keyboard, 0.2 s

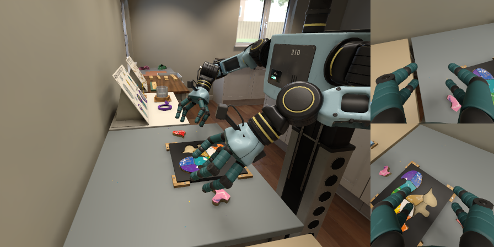R 19 290 690, -38 75 -54, -76 8 64, 79, tips 19 -48 131, 19 48 131, -19 48 131, -19 -48 131. L 38 255 331, -73 68 7, 9 -1 100, 57, tips 19 38 131, 19 -36 131, -19 -36 131, -19 36 131. Base. Camera 422, 0 41 91, 100 -1 0

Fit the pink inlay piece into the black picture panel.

R> a14 r7 w44 k2 j3 L> a4 f16 w8 q10 l2 z10
